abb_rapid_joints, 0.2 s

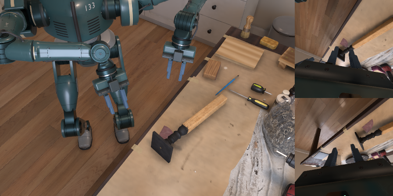R joints 105 2 -97 89 -102 73 -106, 485 113 177, 45 16 -88, -30 95 2, 42. L joints -8 106 18 121 108 -71 11, 397 334 204, 28 -18 -94, 40 91 -6, 34. Torso joints 294. Camera 1134 93 986, -64 12 -76, 19 98 0
T_ROB_R: MoveAbsJ [105.0,1.6,-97.0,89.3,-102.2,73.3,-105.5], vmax, fine, tool0;
T_ROB_R: g_MoveTo 42.4;
T_ROB_L: MoveAbsJ [-8.1,105.7,18.0,120.9,107.6,-70.5,11.2], vmax, fine, tool0;
T_ROB_L: g_MoveTo 33.6;
Set_torso [294.3];

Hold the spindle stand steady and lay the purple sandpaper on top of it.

T_ROB_R: MoveAbsJ [103.9,-0.4,-100.3,91.6,-112.7,67.5,-102.1], vmax, fine, tool0;
T_ROB_L: MoveAbsJ [-15.9,104.7,18.5,120.1,104.5,-59.9,3.3], vmax, fine, tool0;
